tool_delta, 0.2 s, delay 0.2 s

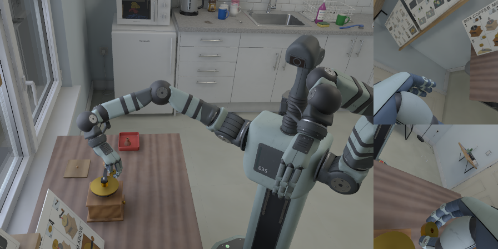R -208 815 929, 0 100 0, 80 0 -59, 19, tips 13 24 104, 20 55 106, 5 56 105, -9 36 47. L 262 518 592, 0 100 0, 57 0 82, 81, tips 13 10 103, 18 -89 104, 3 -89 105, -11 -90 102. Base. Camera 1023, 4 54 84, 100 -7 0

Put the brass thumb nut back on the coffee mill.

R489458520500500488485t501517495i499492498m500491497r500500500 L499500500500500500500 B500500500
